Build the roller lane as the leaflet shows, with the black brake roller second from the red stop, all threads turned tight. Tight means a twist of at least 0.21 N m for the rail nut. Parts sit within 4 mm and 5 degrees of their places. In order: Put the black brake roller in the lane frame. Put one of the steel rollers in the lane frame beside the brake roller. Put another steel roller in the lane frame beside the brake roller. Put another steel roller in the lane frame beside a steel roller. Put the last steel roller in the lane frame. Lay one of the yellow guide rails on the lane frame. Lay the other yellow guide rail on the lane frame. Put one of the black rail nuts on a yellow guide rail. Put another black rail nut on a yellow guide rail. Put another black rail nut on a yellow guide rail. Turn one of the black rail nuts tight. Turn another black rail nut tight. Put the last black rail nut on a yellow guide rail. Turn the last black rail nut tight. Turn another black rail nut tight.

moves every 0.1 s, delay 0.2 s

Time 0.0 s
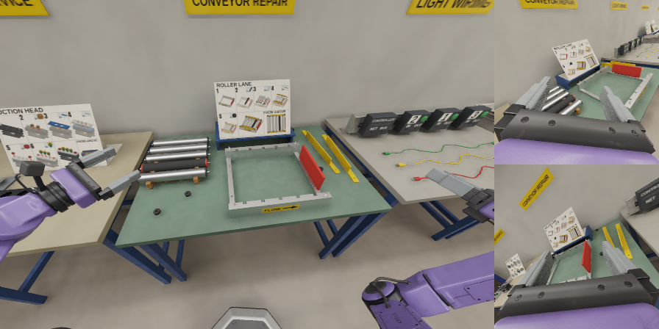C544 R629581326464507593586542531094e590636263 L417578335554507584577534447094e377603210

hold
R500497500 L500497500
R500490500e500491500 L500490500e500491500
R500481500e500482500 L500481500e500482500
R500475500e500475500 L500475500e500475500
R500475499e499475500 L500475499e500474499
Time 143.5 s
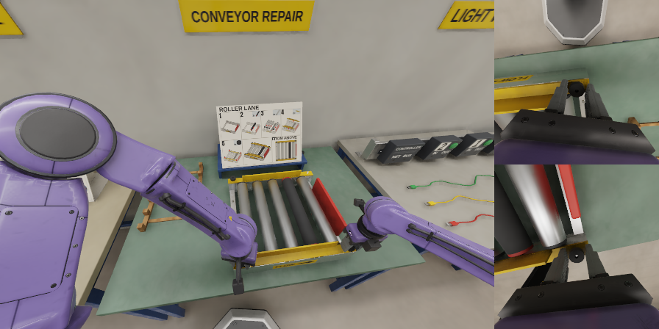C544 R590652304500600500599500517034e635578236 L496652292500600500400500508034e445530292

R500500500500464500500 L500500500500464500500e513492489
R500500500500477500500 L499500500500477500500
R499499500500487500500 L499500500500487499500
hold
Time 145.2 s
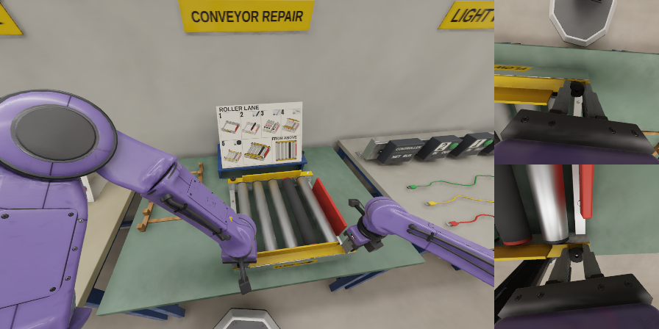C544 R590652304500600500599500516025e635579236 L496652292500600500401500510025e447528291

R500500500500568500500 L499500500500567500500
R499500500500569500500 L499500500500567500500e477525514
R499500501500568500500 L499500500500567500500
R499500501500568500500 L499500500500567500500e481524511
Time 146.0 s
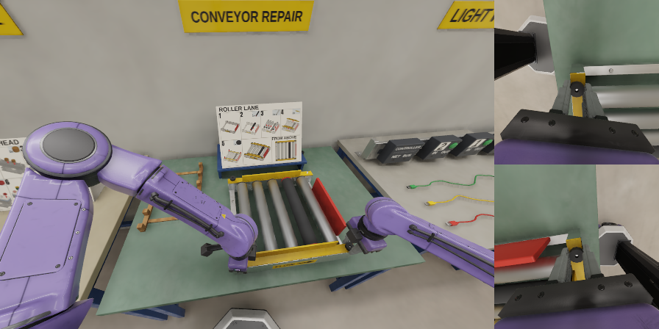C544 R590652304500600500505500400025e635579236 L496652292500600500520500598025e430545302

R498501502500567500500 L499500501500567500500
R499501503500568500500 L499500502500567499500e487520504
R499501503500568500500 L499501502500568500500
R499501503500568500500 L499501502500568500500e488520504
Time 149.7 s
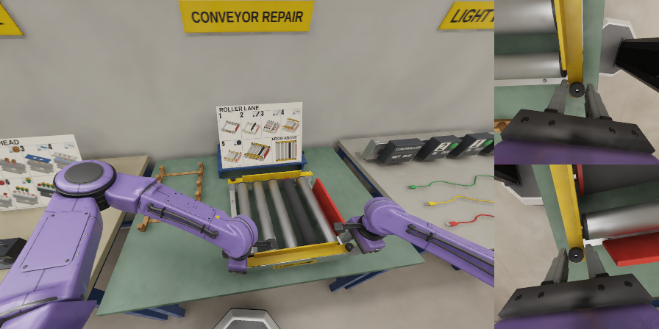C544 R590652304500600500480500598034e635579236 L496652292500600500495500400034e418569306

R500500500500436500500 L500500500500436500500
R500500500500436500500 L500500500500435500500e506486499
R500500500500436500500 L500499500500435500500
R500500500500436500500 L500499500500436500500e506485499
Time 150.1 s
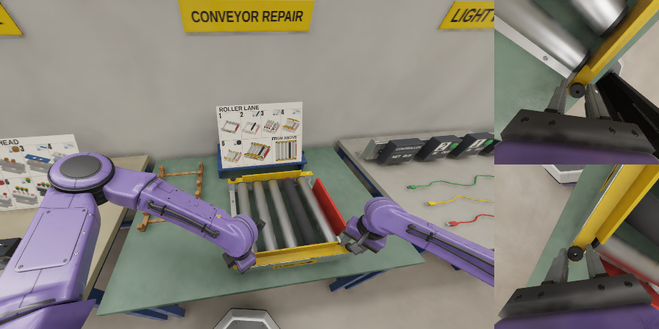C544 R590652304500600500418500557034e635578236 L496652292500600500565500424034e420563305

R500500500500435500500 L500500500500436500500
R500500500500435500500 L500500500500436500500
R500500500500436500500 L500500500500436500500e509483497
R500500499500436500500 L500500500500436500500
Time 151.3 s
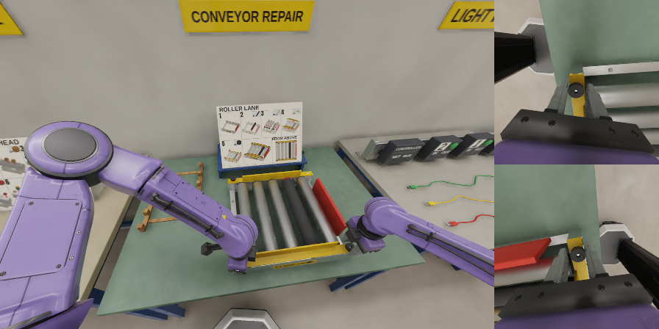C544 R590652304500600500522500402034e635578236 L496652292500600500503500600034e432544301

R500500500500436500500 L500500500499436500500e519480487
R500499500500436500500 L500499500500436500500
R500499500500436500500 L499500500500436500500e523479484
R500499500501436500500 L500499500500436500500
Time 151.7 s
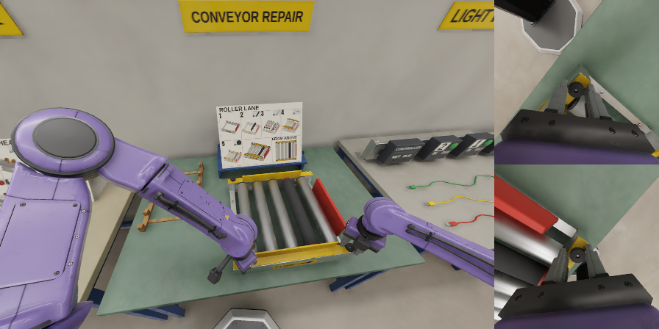C544 R590652304500600500585500448034e635578236 L496652292500600500430500572034e438536297

R500500500501436500500 L500500500500436500500e524482483
R500500500500438500500 L500500500500439500500
R500500500500447500500 L500500500500447500500
R500500500500458500500 L500500500500458500500
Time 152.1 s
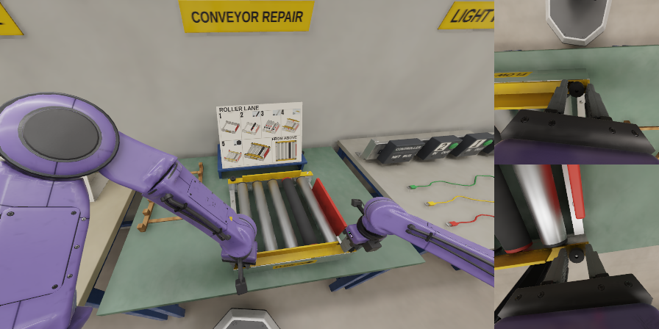C544 R590652304500600500597500524034e635578236 L496652292500600500400500500034e447529291

R499500500500472500500 L500500500500472500500
R499500500500483500500 L500500500500483500500
R499500500500492500500
R500500500
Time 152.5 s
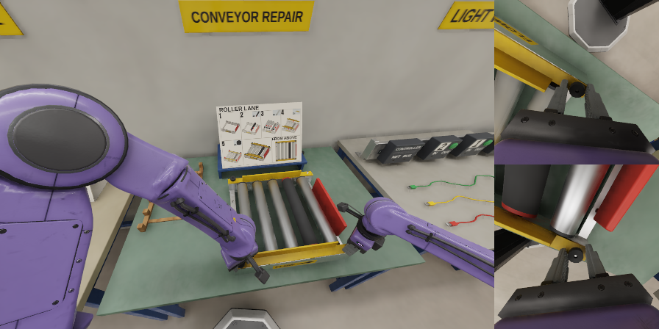C544 R590652304500600500569500572034e635578236 L496652292500600500416500446034e455525285

hold
R500500500500500500479 L499499500500500500479
Le496501502
hold
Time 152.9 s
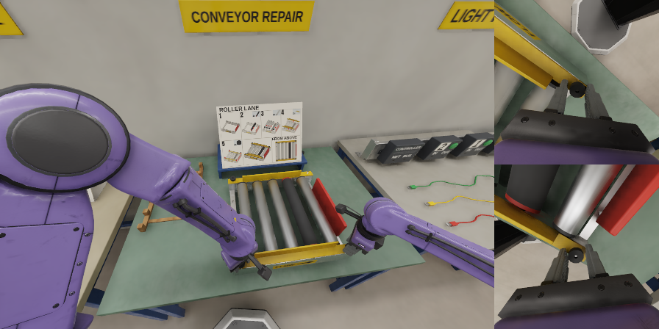C544 R590652304500600500564500577034e635578236 L496653292500600500420500441034e456524284

R501499501500500500500 L500500500
R501499501500507500500 L500500500500507500500
R501500501500528500500 L500500500500528500500
R501500501500549500500 L500500500500549500500e477513518
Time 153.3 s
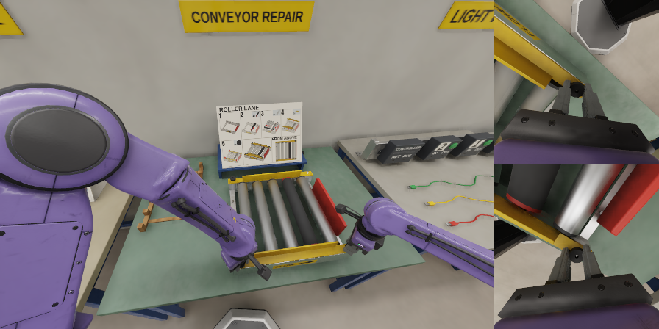C544 R590652304500600500563500577025e635578236 L496652292500600500420500441025e455524285

R501500501500563500500 L500500500500562500500
R501500501500567500500 L500500500500566500500
R500500501500568500500 L500500500500567500500e470523522
R500500501500568500500 L500500500500568500500
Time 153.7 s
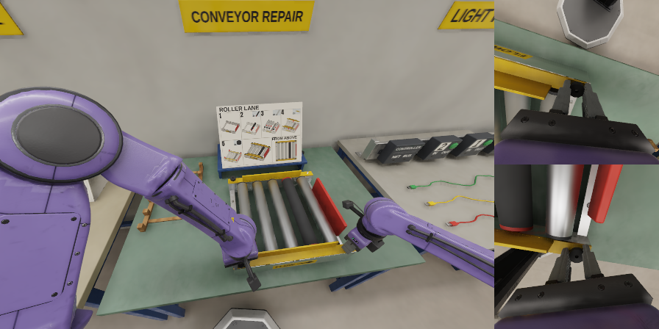C544 R590652304500600500592500539025e635579236 L496652292500600500401500485025e449528290

R500500501500568500500 L500500500499568500500
R500500501500568500500 L499500500499567500500e475524516
R499500501500568500500 L499500500499567500500
R499500501500568500500 L499500500500567500500e478525513
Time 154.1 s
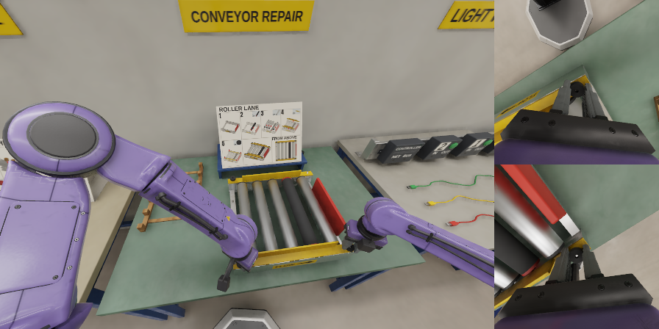C544 R590652304500600500591500458025e635579236 L496652292500600500423500564025e439535297

R499500501500569500500 L499500501500567500500
R499500501500569500500 L499500501500567500500e482523509
R499500501500569500500 L499500501500567500500
R498500502500568500500 L499500501500567500500e484523507
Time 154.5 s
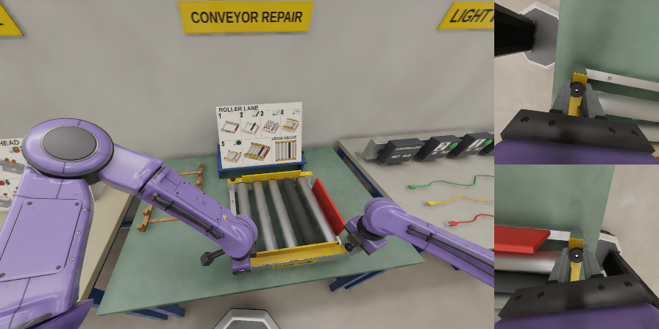C544 R590652304500600500530500405025e635579236 L495653292500600500496500600025e431544302

R498500502500568500500 L499500501500567500500
R498500502500568500500 L499500501500567500500
R499500503500568500500 L499500502500568500500e488519504
R499500503500568500500 L499500502500568500500
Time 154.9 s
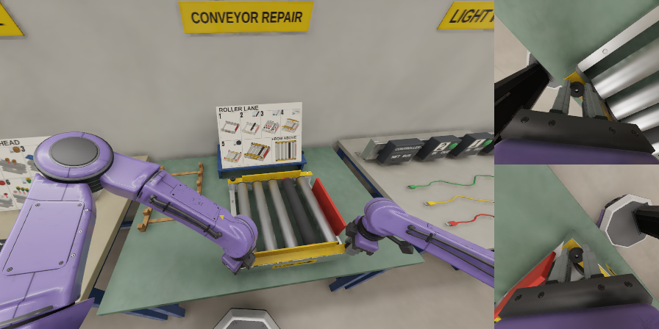C543 R590653304500600500449500414025e635579236 L495653292500600500571500570025e426552304

R499500503500568500500 L499500502500567500500e488521503
R499500503500569500500 L499500502500567500500
R500500504501569500500 L500500502500567500500e491518502
R500500504501568500500 L500500502500568500500
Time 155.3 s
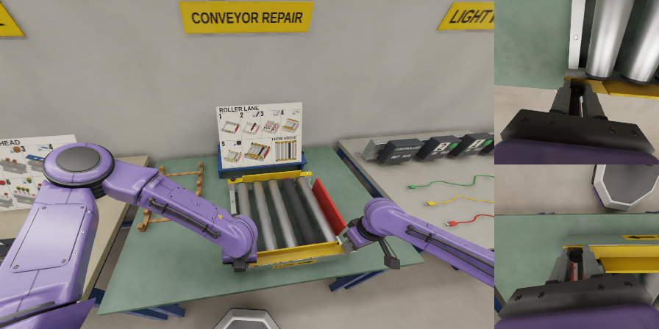C543 R590653304500600499400500490025e635578237 L495653292500600500599500483025e421560306

R500500504501568500500 L500500502500567500500e492517501
R500500504501568500500 L500500502500567500500
R501500503501568500500 L500500502500567500500e493517500
R501500503500561499500 L500500502500561500500
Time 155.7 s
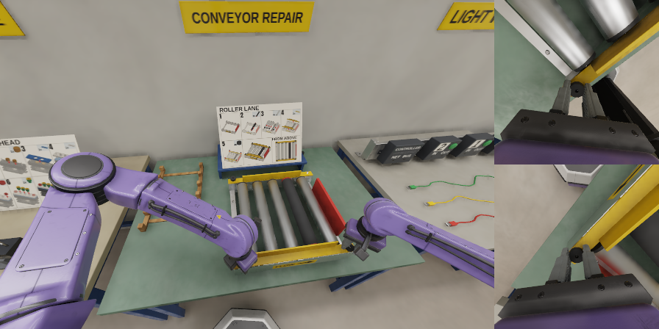C543 R590653304500600499420500560025e635579237 L496653292500600500562500422025e420565306

R501500503500541499500 L500500501500540500500
hold
L500500501500505500500
hold
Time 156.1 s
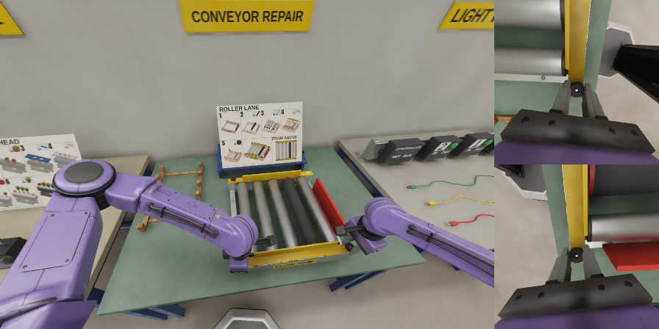C544 R590652304499600500479500598025e635579236 L496652292500600500494500400025e418569306

hold
R500500501500500500500
hold
hold
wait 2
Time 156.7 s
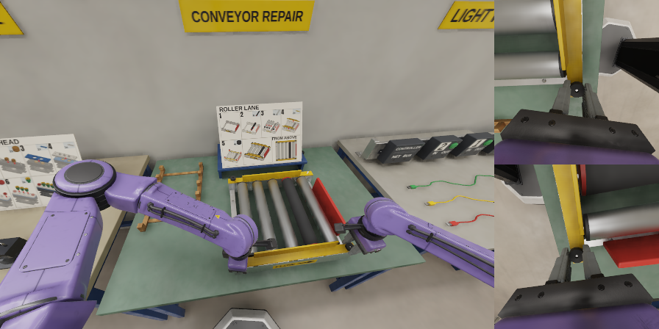C544 R590652304499600500484500599025e635579236 L496652292500600500490500401025e418569306

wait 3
R500500500500500500510 L500500501500500500510
R500500500500500500509 L500500501500500500509
R500500500500499500500 L500500501500498500500
R500500501500483499500 L500500500500482500500
R501500501501461499500 L500500499500460500500e503491500
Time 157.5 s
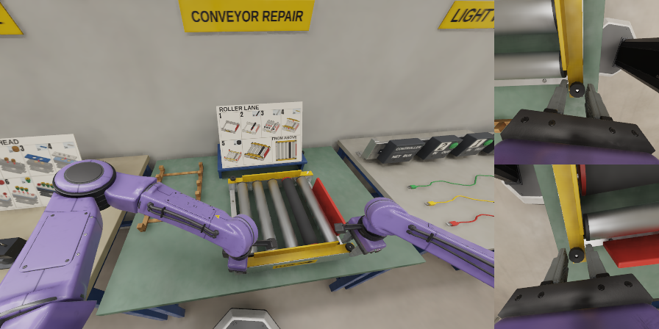C544 R590652304499600500484500599034e635579236 L496652292500600500490500401035e418569306

R501500501500444500500 L500500499500444500500
R501500501500437500500 L500500499500437500500e504486500
R500499501500436500500 L500500500500436500500
R500500500500436500500 L500499500500436500500
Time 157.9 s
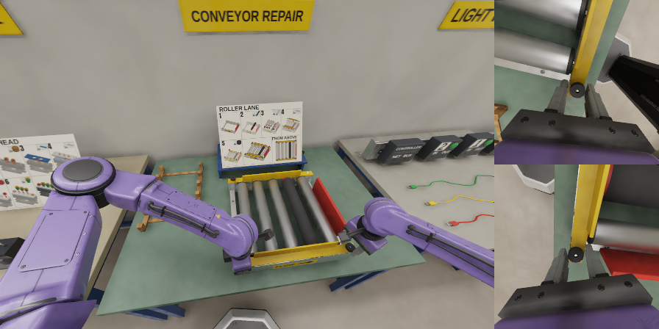C544 R590652304500600500448500586034e635579236 L496652292500600500529500404034e419566306

R500500500500435500500 L500500500500436500500e508483498
R500500500500435500500 L500499500500435500500
R500500500500435500500 L500500500500435500500e509484497
R500499500500436500500 L500499500500435500500
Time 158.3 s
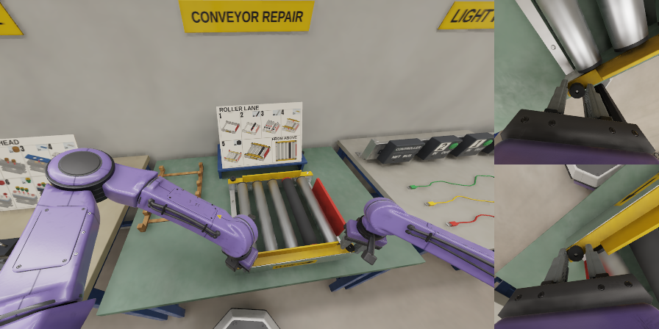C544 R590652304500600500403500523034e635578236 L496653292500600500589500454034e422560305

R500500500500436500500 L500500500500436500500e509484497
R500500500500436500500 L500500500500436500500
R500500500500435500500 L500500500499436500500e510483496
R500500500500435500500 L500499500499436500500e511481495
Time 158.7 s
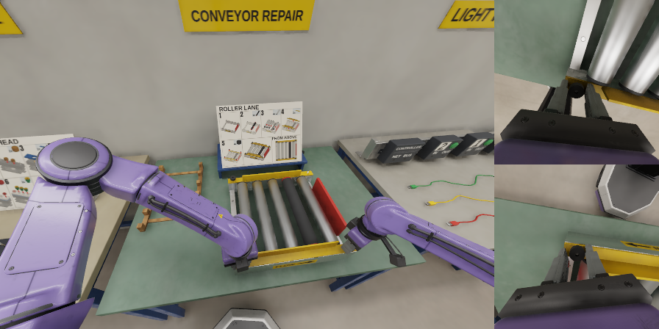C544 R590652304500600500416500446034e635578236 L496652292500600500595500532034e425553304

R500500500500435500500 L500499500500435500500e512481494
R499500499500436500500 L500500500500435500500
R500499499500436500500 L500500499500436500500e515480492
R500499500501436500500 L500499499499436500500
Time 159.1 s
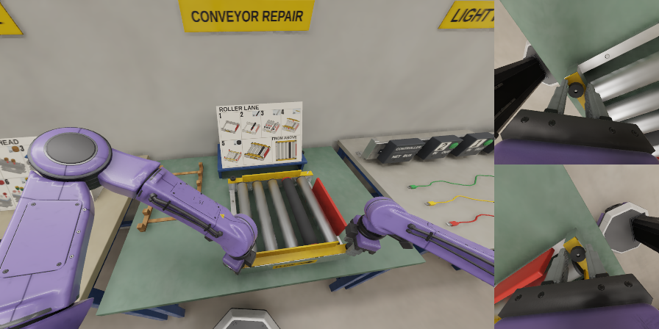C544 R590652304500600500481500402034e635578236 L496652292500600500543500590034e429547302

R500500500501435500500 L500499500499436500500e517479490
R499500500500435500500 L500499500500435500500e519479489
R500500500500435500500 L499500500500436501500
R500500500500436500500 L500500500500436500500
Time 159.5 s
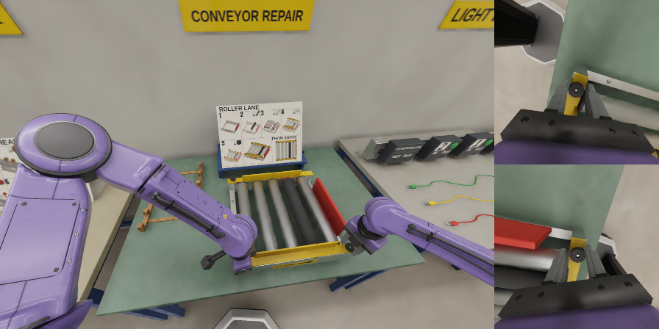C544 R590652304500600500557500418034e635578236 L496652292500600500465500594034e435539299

R500500500500443500500 L500500500500443500500e520482486
R500500500500453500500 L500499500500453500500
R500500500500467500500 L500500500499467500500
R500499500500479500500 L499500501500479500500
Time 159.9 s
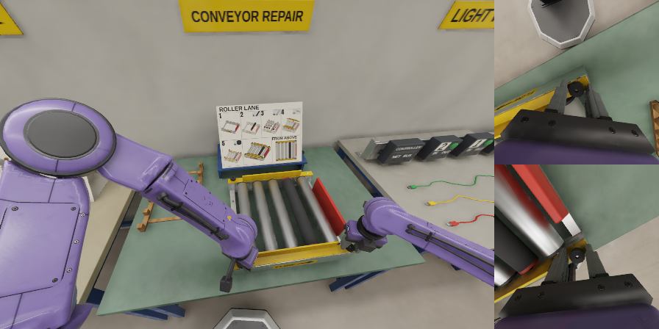C544 R590652304500600500598500482034e635578236 L496652292500600500409500542034e443532294

R500500500500489500500 L499500500500489500500
hold
hold
R499500500500500500479 L500500500500500500479
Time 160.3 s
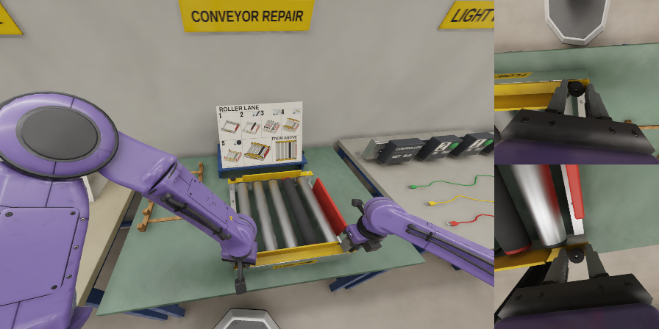C544 R590652304500600500599500515034e635578236 L495652292500600500400500510034e446529291

hold
hold
hold
R500499500500502500500 L500500500500502500500
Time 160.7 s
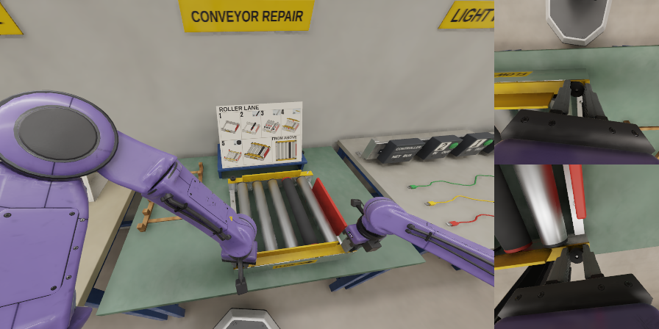C544 R590652304500600500599500516025e635578237 L496652292500600500400500509025e446529291

R500499500500519500500 L500500500500519500500
R500499500500541500500 L500500500500541500500e482514513
R500499500500558500500 L500500500500558500500
R500499500500564500500 L499500500500564500500e474524518
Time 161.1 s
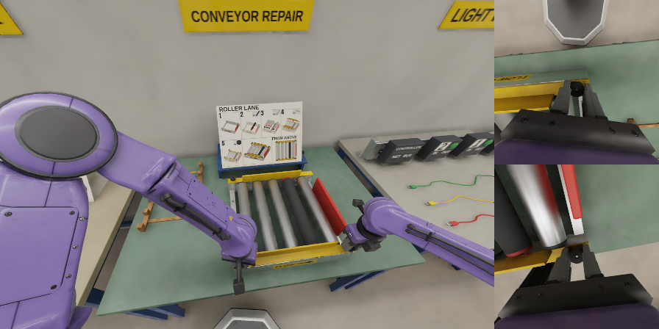C544 R590652304500600500600500503025e635578236 L496652292500600500403500522025e446529292

R499499500500566500500 L499500500500566500500
R499499500500567500500 L499500500500566500500e476524515
R499499500500567500500 L499500500500566500500
R498499500500567500500 L499500501500566500500e480523511
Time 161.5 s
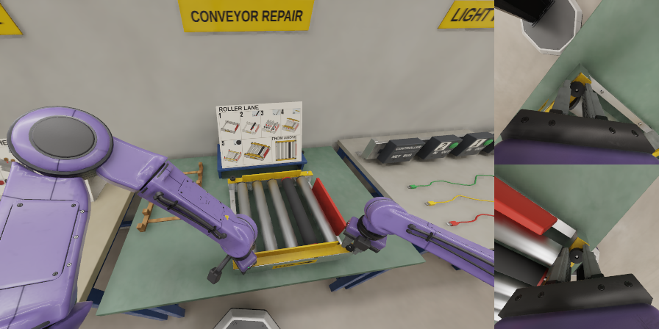C544 R590652304500600500573500431025e635578236 L495652292500600500447500585025e437537298

R498499501500566500500 L499500501500567500500
R498499501500566500500 L499500501500567500500e483523508
R498499502500567500500 L499500501500566500500
R498499502500567500500 L499500501500566500500e486521506
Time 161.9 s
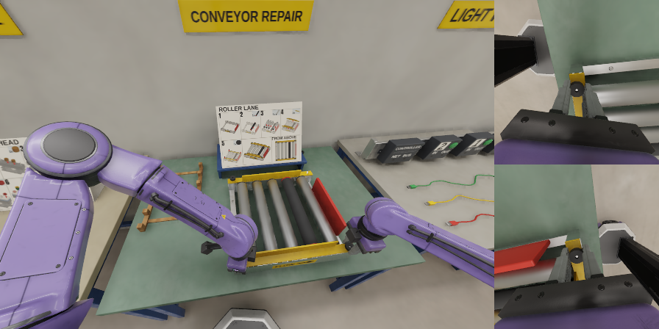C544 R590652304500600500498500400025e635579236 L495652292500600500527500596025e430545302

R498499503500567500500 L499500501500566500500
R498499503500567500500 L499500502500566500500e487520505
R498499503500567500500 L499500502500567500500
R499499504500567500500 L499500502500567500500e489519503
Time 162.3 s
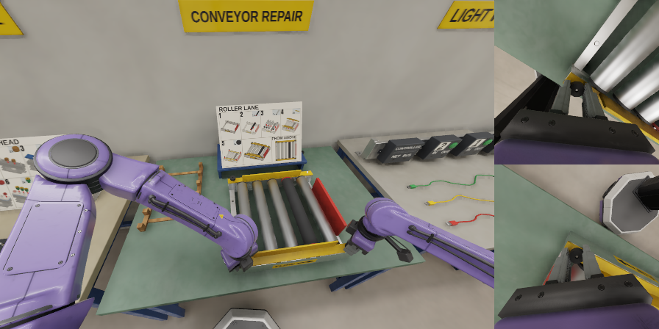C543 R590652304500600500425500434025e635579236 L495652292500600500589500546025e425552304

R499499504500566500500 L499500502500567500500
R499499504500565500500 L500500502500565500500e491519502
R500499504501555500500 L500500502500555500500
R500499504501542500500 L500500502500541500500
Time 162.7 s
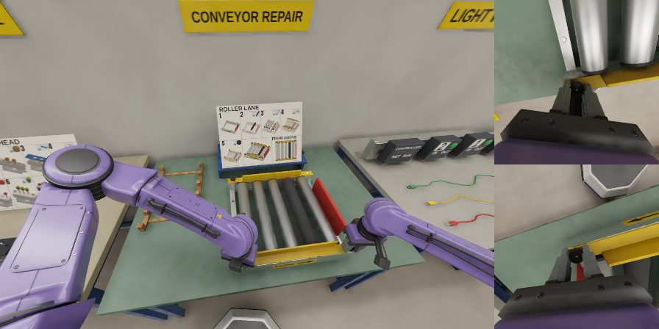C543 R590652304500600499400500510025e635579236 L495652292500600500594500466025e422559306

R501499504501532500500 L500500502500531500500
R501499504501527499500 L500500502500527500500e496508500
R501499504501526499500 L500500502500527500500
R501499504501526499500 L500500502500527500500
